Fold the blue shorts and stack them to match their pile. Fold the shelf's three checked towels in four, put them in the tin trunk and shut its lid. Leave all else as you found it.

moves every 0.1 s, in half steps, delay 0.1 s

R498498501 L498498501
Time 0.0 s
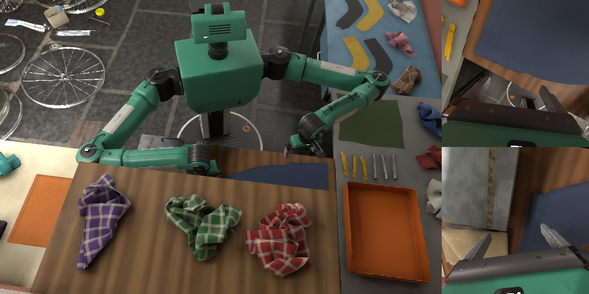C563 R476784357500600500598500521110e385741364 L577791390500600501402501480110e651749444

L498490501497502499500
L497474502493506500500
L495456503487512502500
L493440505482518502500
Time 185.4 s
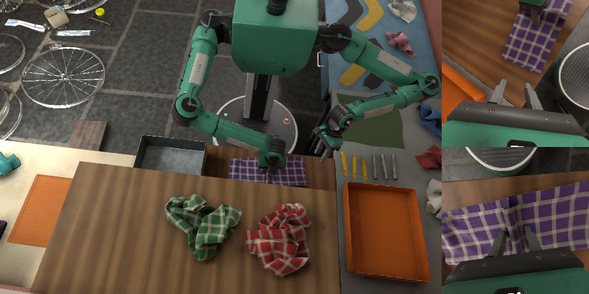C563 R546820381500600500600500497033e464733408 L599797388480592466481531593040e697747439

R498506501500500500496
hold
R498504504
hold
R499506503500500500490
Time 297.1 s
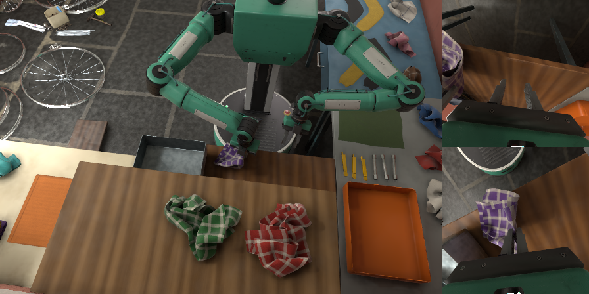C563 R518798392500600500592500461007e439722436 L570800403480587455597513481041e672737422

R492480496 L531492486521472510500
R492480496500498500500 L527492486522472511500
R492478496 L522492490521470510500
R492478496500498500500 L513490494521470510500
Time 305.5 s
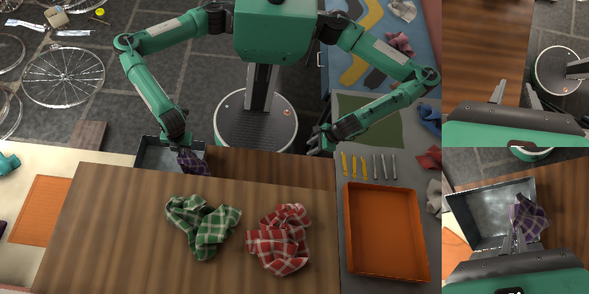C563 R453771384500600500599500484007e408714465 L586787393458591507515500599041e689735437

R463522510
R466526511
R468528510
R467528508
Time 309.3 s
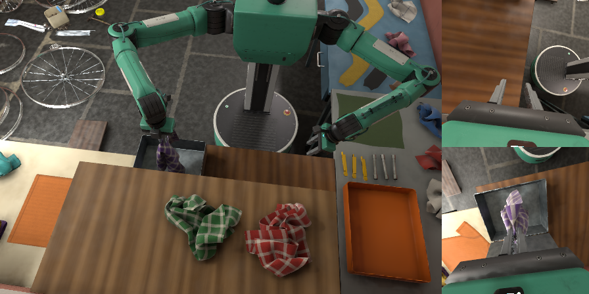C563 R441752388500600500599500484007e405708473 L586787393458591507515500599041e689735437

R524420503
R527422504
R533426502
R549442501e528466474
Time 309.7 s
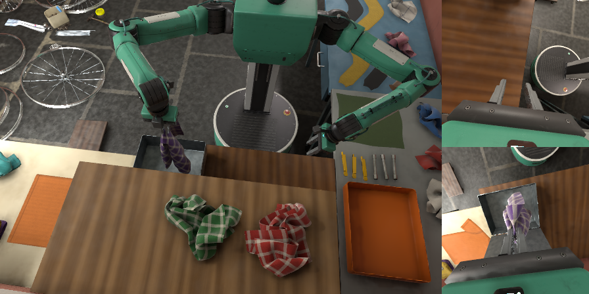C563 R446735388500600499599500484007e408701470 L586787393458591507515500599041e689735437

R567458498e532472469
R575466500e535474466
R578468500e537476465
R577470499e538478464
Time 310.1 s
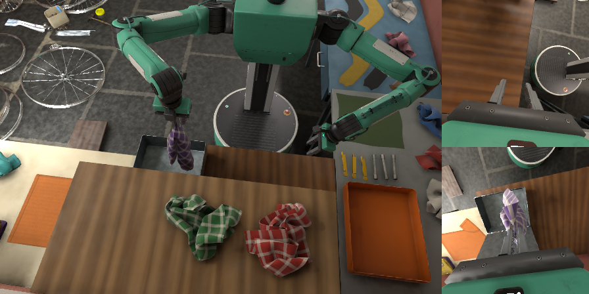C563 R459725387499600500599501484007e414695465 L586787393458591507515500599041e689735437

R577474499e540480463
R578486498e541484465
R580498496e541490465
R580504496e543492464
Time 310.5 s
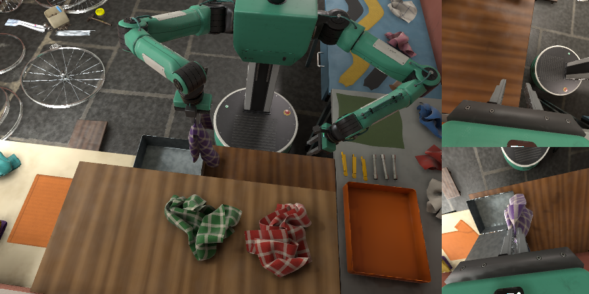C563 R476720386499600500599501484007e422690458 L586787393458591507515500599041e689735437

R581504498e545492462
R581506498502500499500e547494463
R580504496e550494463
R572504495
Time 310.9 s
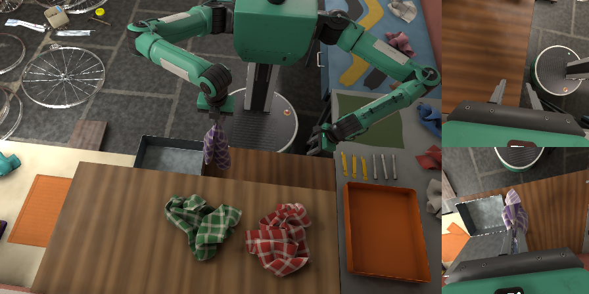C563 R493722385499600500599501484007e431688450 L586787393458591507515500599041e689735437

R564502498
R546502500
R532500500
R516500502
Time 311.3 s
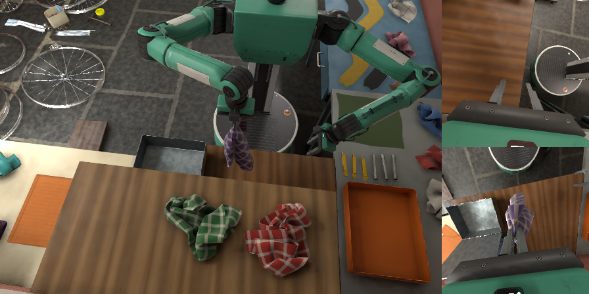C563 R507723383499600501599501484007e440687444 L587787393458591507515500599041e689735437

hold
hold
hold
hold
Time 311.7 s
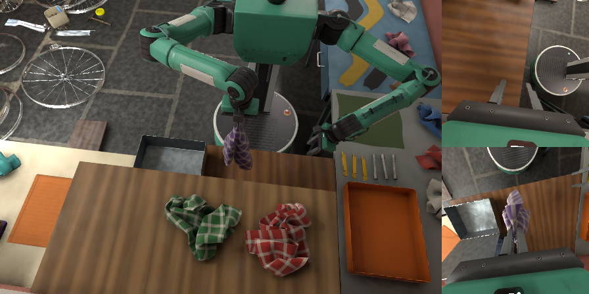C563 R509723383500600500599500484007e441687443 L586787393458591507515500599041e689735437

hold
R495498503
hold
hold
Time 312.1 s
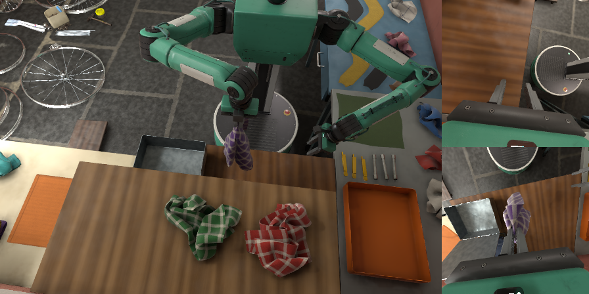C563 R509723383500600500599500484007e441687444 L587787393458591507515500599041e689735437

hold
hold
hold
hold
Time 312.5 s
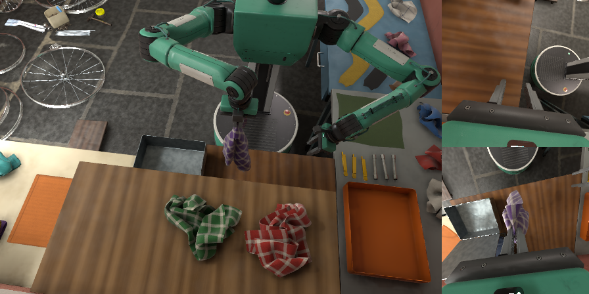C563 R509723383500600500599500484007e441687444 L586787393458591507515500599041e689735437

hold
hold
hold
hold
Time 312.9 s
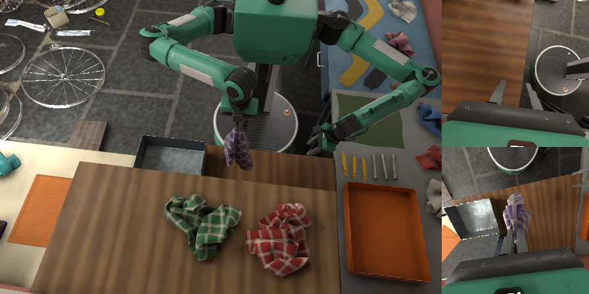C563 R509723383500600500599500484007e441687444 L586787393458591507515500599041e689735437

hold
hold
hold
hold
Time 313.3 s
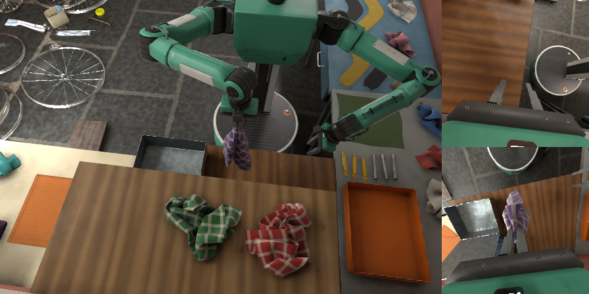C563 R509723383500600500599500484007e441687444 L586787393458591507515500599041e689735437

hold
hold
hold
hold
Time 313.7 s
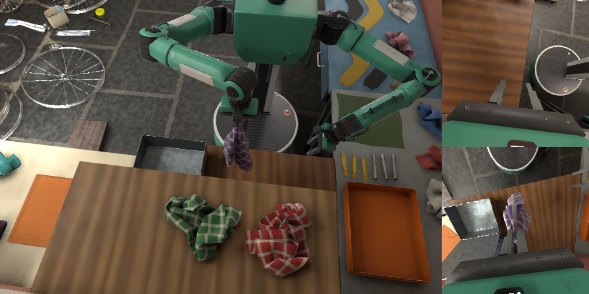C563 R509723383500600500599500484007e441687444 L586787393458591507515500599041e689735437

hold
hold
hold
hold
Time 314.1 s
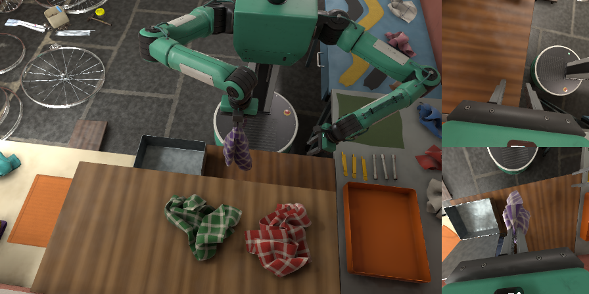C563 R509723383500600500599500484007e441687444 L586787393458591507515500599041e689735437

hold
hold
hold
hold
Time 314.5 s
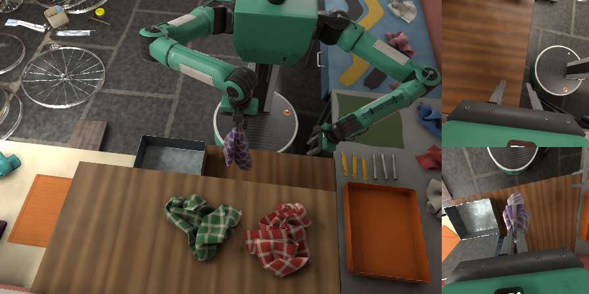C563 R509723383500600500599500484007e441687444 L586787393458591507515500599041e689735437

hold
hold
hold
hold
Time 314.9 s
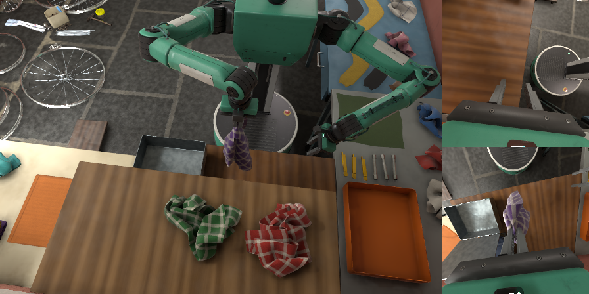C563 R509723383500600500599500484007e441687444 L586787393458591507515500599041e689735437

hold
hold
hold
hold
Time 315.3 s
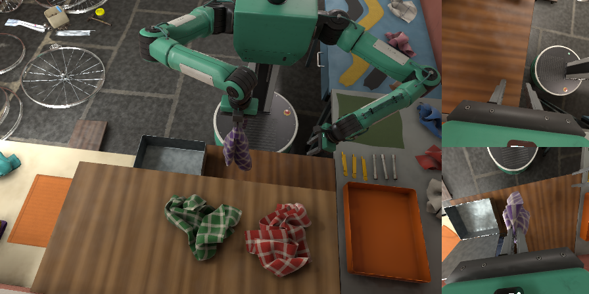C563 R509723383500600500599500484007e441687444 L586787393458591507515500599041e689735437

hold
hold
hold
hold
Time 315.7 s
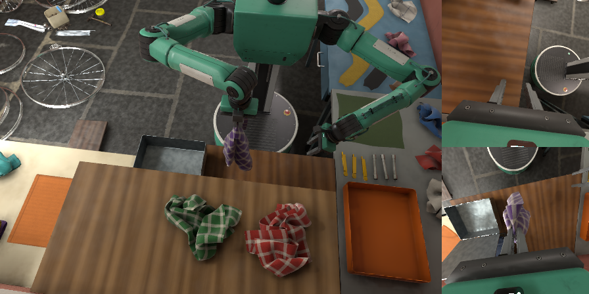C563 R509723383500600500599500484007e441687444 L586787393458591507515500599041e689735437

hold
hold
R498512504
R496530505499504498500
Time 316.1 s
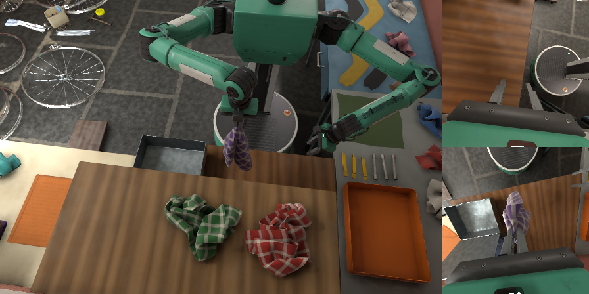C563 R509723383500600500599500484007e441687444 L586787393458591507515500599041e689735437

R493552507499506498500
R491566508500508500500e484526498
R492574510500508500500
R496572508500508500500
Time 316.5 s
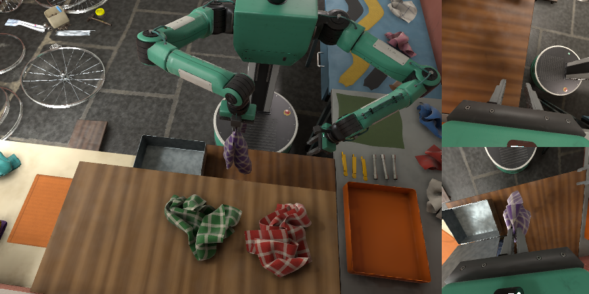C563 R508733384500600500598500481007e438691444 L586787393458591507515500599041e689735437

R504568499500510500500
R515564490500514500500
R525562483500516500500
R531560479500516500500
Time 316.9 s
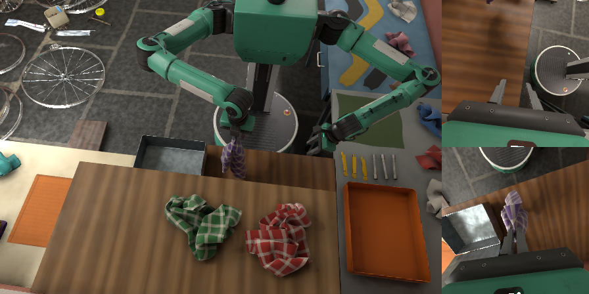C563 R509748384500600500596500473007e437698442 L586787393458591507515500599041e689735437

R533558477500518500500
R535558476499518498500e537522472
R535554474497514499500
R537552470498512501500
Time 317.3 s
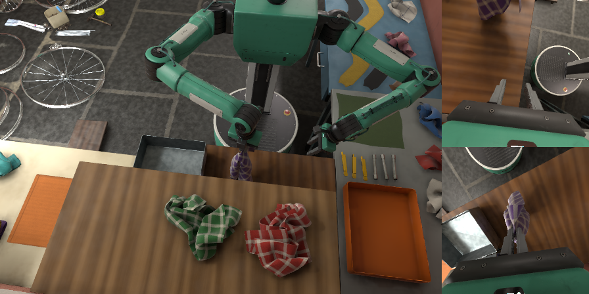C563 R516761378500600501592500460006e443703436 L586787393458591507515500599041e689735437

R539550469500512500500
R539550469499512498500
R539548469499512498500
R540548470500510500500
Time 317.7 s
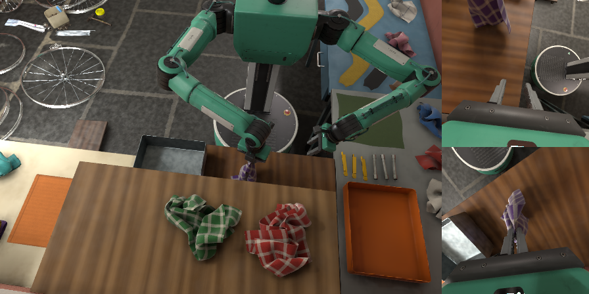C563 R524773371500600500588500452006e453709430 L587787393458591507515500599041e689735437

R542548469498510501500
R541550467497512499500
R539548469499510498500
R542546469499506498500
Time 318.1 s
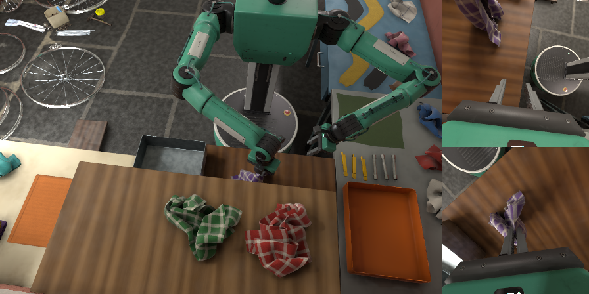C563 R533784364500600500583501445006e465716425 L587787393458591507515500599041e689735437

R544546468497506499500
R542546469498506501500
R542546469500506500500
R542546469499506498500
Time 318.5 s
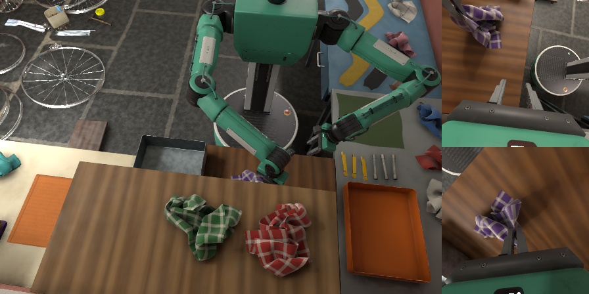C563 R543794356500600500581500441006e479723422 L587787393458591507515500599041e689735437

R537542472497504499500
R533534477498504501500
R525526483
R517516489
